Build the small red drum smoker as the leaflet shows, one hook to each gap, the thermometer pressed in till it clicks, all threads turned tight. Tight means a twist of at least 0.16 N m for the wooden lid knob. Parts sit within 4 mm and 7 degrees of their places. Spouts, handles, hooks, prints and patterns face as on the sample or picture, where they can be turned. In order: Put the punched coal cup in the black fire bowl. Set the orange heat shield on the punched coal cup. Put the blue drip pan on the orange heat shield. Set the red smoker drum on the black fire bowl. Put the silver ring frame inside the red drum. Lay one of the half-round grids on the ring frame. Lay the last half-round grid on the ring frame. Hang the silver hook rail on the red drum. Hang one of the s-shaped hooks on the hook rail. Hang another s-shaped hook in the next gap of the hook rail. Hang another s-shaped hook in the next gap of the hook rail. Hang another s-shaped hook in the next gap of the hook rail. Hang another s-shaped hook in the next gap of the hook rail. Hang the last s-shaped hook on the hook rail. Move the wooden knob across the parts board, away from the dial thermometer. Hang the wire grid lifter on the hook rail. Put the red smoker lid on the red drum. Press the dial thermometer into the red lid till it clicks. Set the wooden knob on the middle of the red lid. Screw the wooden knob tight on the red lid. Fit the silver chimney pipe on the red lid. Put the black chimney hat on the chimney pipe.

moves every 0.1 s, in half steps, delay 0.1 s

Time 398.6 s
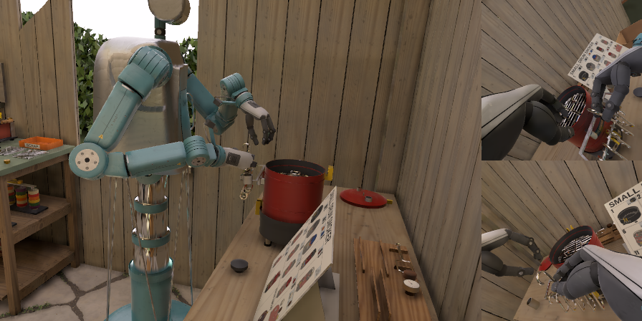C517 R513585549522523595594520473001t516539624i522554625m504554625e409580494 L525574561519597488426522564021t515471625i521436625m504435625e487574641

R500492498
hold
hold
hold
R498502492
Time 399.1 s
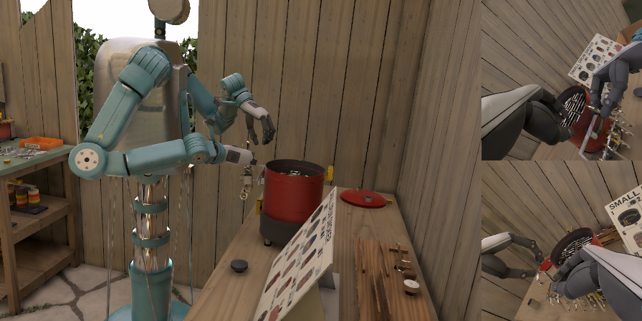C517 R513584549522523595594520473001t516539624i522554625m504554625e409580494 L525574561519597488426522564021t515471625i521436625m504435625e487574641

R497504486
R497506486
R498510492i499496499m500499499
R498510498
R500510500
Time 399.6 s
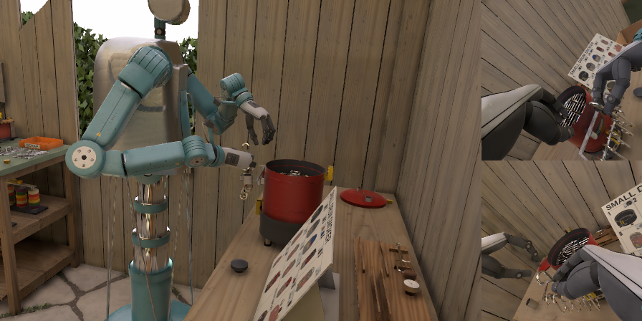C517 R513585546522523595594520473001t516539624i521554626m504554625e408578492 L525574561519597488426522564021t515471625i521436625m504435625e487574641

R500508500
R500506500
R500504502
hold
hold
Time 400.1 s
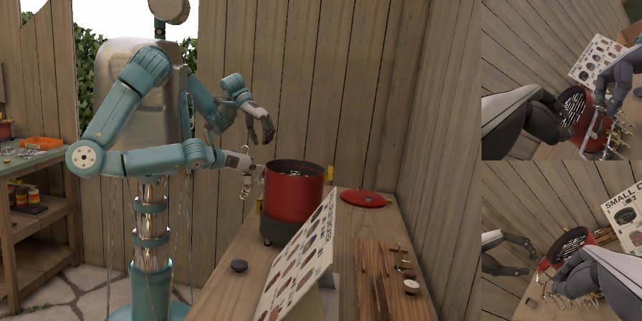C517 R512587547522523595594520473001t516539624i521554626m504555625e408578492 L525574561519597488426522564021t515471625i521436625m504435625e487574641

hold
hold
R500498498
R500496498
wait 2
R500500502
